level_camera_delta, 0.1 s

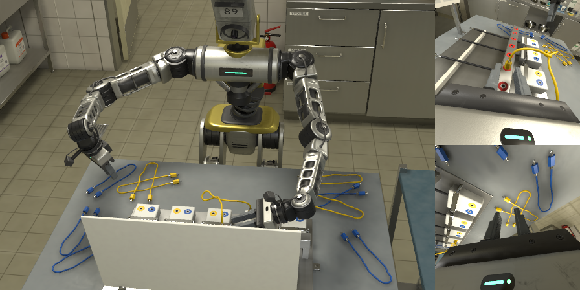R -391 1101 1441, 29 94 19, -65 5 76, 28. L 14 1125 1209, -94 34 5, 5 1 100, 28. Base. Camera 1240, -2 57 82, 100 4 0

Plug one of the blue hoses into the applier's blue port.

R471527473498466504500 L538473499500500500500 B500500500
